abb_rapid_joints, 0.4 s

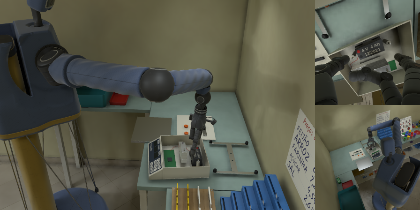R joints 111 65 -126 106 -73 7 -91, 656 -523 124, -7 4 -100, -77 -63 3, 66, tips 0 -60 177, 15 82 178, -15 -27 132. Torso joints 742. Base. Camera -79 -1553 1048, 39 78 -49, 89 -45 -1
MoveAbsJ [110.8,65.3,-126.1,105.5,-73.1,7.3,-91.2], vmax, fine, tool0;
g_MoveTo 65.6;
Set_thumb [0.0,-60.2,176.7];
Set_index [15.2,82.5,178.3];
Set_middle [-15.2,-26.7,132.5];
Set_torso [742.4];
Set_base [0.0,0.0,0.0];

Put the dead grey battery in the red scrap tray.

MoveAbsJ [107.7,64.2,-128.1,104.0,-68.7,5.6,-90.8], vmax, fine, tool0;
g_MoveTo 66.0;
Set_thumb [0.0,-60.5,176.7];
Set_index [15.2,83.0,178.3];
Set_middle [-15.2,-25.7,119.1];
